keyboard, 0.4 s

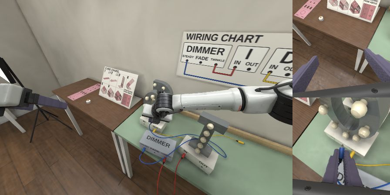R 31 440 416, -13 85 50, 97 22 -12, 12. L -367 238 295, -4 74 67, 100 0 6, 111. Base. Head 2 34. Camera 587, 0 56 83, 100 0 0

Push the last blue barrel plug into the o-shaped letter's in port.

R> a52 f68 w20 i2 e16 j3 x11
